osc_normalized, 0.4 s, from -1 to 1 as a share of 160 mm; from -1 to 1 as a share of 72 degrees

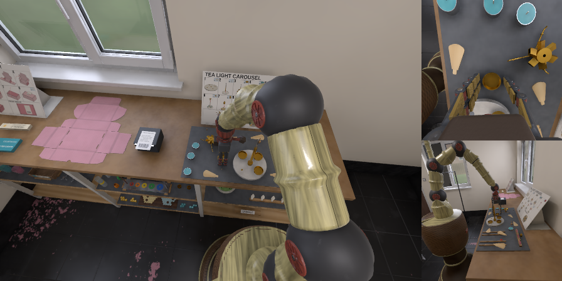R 522 143 35, 0 0 -100, 100 0 0, 61. Base. Camera 49 195 865, 57 1 -82, 2 -100 0

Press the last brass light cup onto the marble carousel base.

[0.000, 0.003, -0.003, 0.000, 0.000, 0.000, 0.68, 0.000, 0.000, 0.000]
